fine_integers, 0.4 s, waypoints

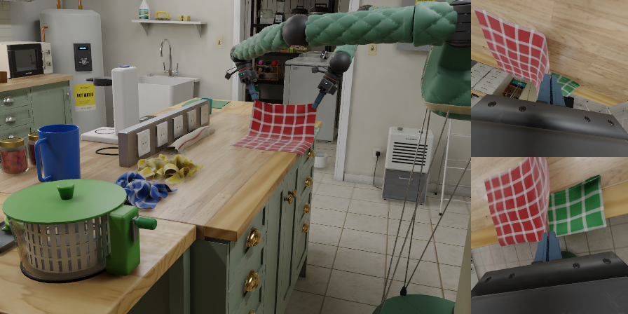R 590 -168 1052, 42 15 -89, -1 -99 -17, 2. L 865 -177 1067, -42 16 -89, -1 -98 -17, 2. Base. Camera 276 1827 1400, 31 -91 -28, -95 -33 2
58950,-16762,105249,-29055,681,-6405,192,86549,-17748,106731,-29002,-426,6358,175,0,0,0

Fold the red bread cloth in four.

58812,-11518,106050,-30221,234,-6613,5,86645,-11888,107613,-30116,-101,6629,0,-1,-22,-18
